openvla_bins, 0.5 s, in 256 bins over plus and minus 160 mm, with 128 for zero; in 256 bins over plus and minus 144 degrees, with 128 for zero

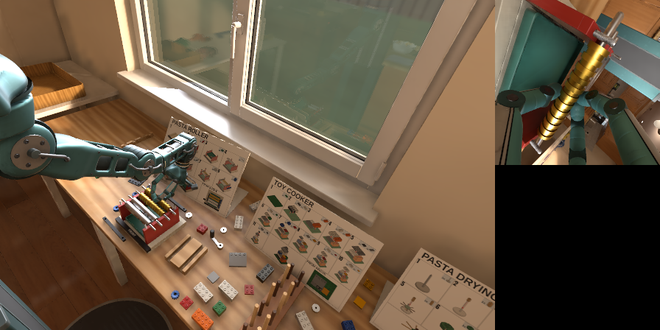R -350 127 1033, -57 79 -23, -23 -43 -88, 12, tips 0 -31 152, 5 3 152, -5 3 149. Base. Camera 918, 10 -76 -64

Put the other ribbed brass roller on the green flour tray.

127 135 134 128 128 128 43 128 128 128 128 128 128 128 128 128 128 128 128
